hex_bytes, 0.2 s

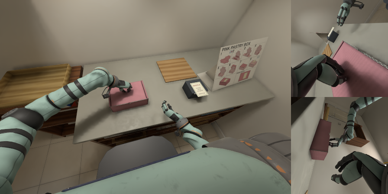R 132 497 262, -6 33 94, -83 -53 13, 17, tips 12 24 105, 18 54 106, 3 54 105. L -111 505 360, -5 98 20, -96 1 -27, 8, tips 13 -29 104, 18 -50 105, 3 -50 106. Base. Head -14 53. Camera 1397, 2 85 53, 100 -2 0

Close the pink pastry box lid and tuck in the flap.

6966347ED88B77BA05BE87FF7EE8008008058008008078007B180E6E5800800800E318008008007F47FE7FD800800800800800800800800
